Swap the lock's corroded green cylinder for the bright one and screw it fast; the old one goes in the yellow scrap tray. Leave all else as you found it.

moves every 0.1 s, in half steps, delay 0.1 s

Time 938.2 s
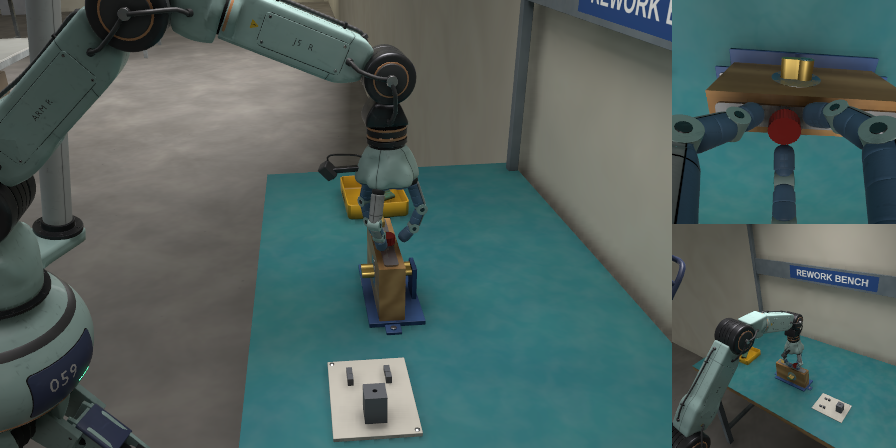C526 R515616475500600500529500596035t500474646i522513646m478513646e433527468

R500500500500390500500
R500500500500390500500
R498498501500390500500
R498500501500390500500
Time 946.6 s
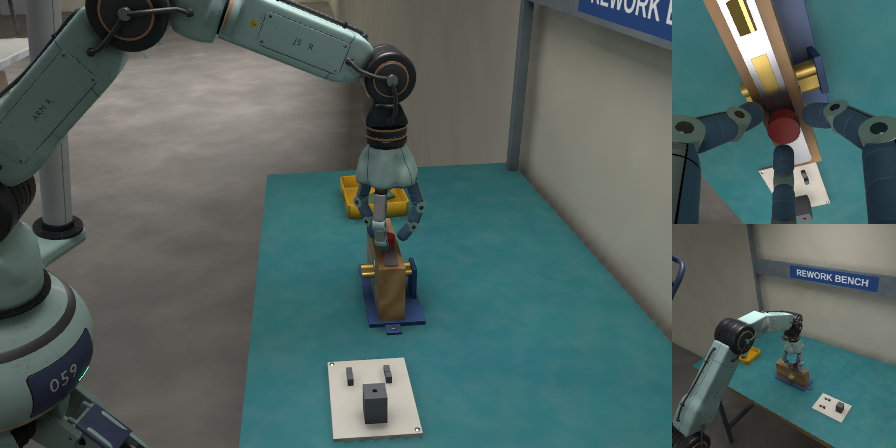C526 R515616475500600499577499436035t500474647i522513646m478513646e433527468

R502500499500390500500
R502500499498390501500
R500500500498390501500
R498500501498390501500
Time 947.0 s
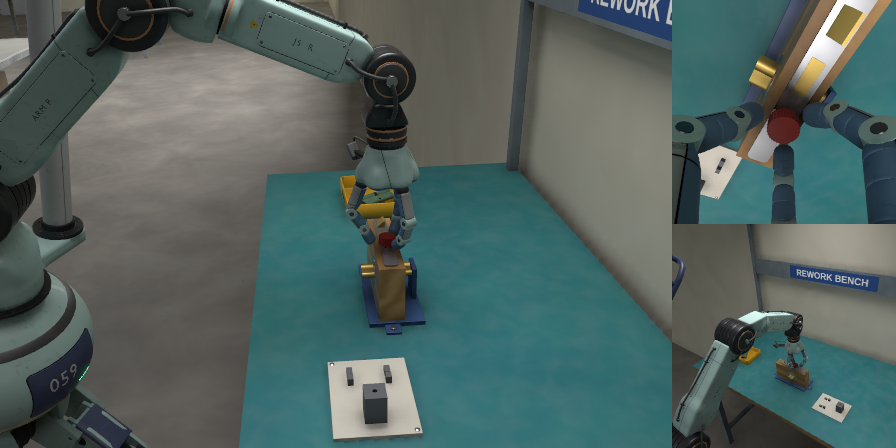C526 R516616475500600499597500524035t500474647i522513646m478513646e433527468

R500500500500390500500
R500500500500390500500
R500500500498388501500
R500500500498390501500
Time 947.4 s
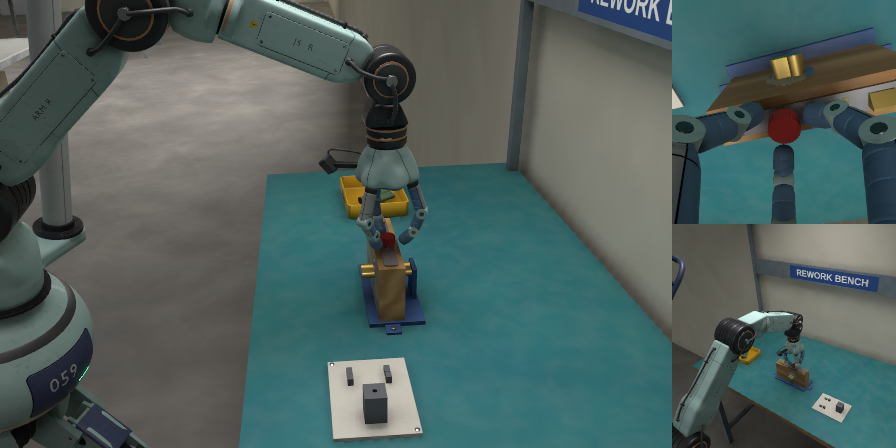C526 R515616475500600500548500588035t500474647i522513646m478513646e433527468

R500500500500390500500
R500500500500390500500
R500500500498390501500
R500500500498388501500
